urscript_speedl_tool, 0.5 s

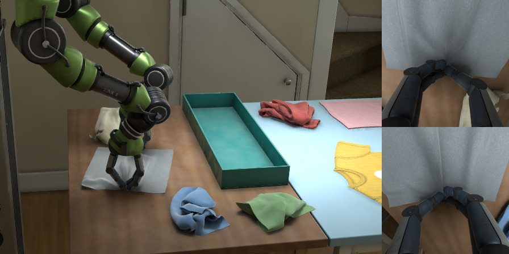R -145 770 1406, 0 100 0, 100 0 -1, 2, tips 0 -12 145, 12 5 147, -12 9 147. L -142 772 1635, 1 100 0, -100 1 1, 0, tips 0 6 143, 12 -8 145, -12 -7 145. Base. Camera 788, 1 39 92, 100 -4 0

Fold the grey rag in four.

speedl(in_tool([0.000, 0.000, -0.004, 0.00, 0.00, 0.00]), a=5) # right
rq_move(255) # right
set_thumb([0.000, 0.017, -0.007]) # right
set_index([0.000, -0.016, -0.005]) # right
set_middle([0.000, -0.017, -0.005]) # right
speedl(in_tool([0.000, -0.001, -0.004, 0.00, 0.00, 0.00]), a=5) # left
rq_move(255) # left
set_thumb([0.000, 0.000, 0.000]) # left
set_index([0.000, 0.000, 0.000]) # left
set_middle([0.000, 0.000, 0.000]) # left
set_base([0.000, 0.000, 0.000])
